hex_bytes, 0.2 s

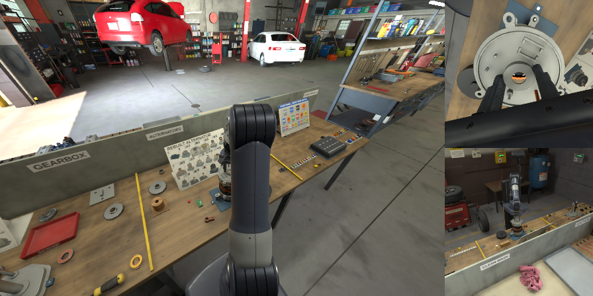R 43 600 544, 0 100 -1, -95 0 30, 46. Base. Camera 821, 0 63 78, 100 0 0

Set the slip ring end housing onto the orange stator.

7F87FE8EC7F38057FFACC800800800
